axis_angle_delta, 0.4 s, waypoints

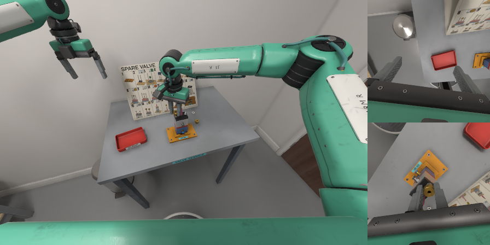R 552 32 164, 1 0 -100, 36 93 0, 22. L 625 378 302, 0 0 -100, 0 -100 0, 110. Camera 136 1 528, 69 -1 -72, -1 -100 0

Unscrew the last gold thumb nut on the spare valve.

right position: 0.0 0.0 -0.1; rotation: -0.01 0.07 1.00 2.8; gripper: 1.7
left position: 0.0 0.0 0.0; rotation: 0.70 -0.71 -0.06 0.1
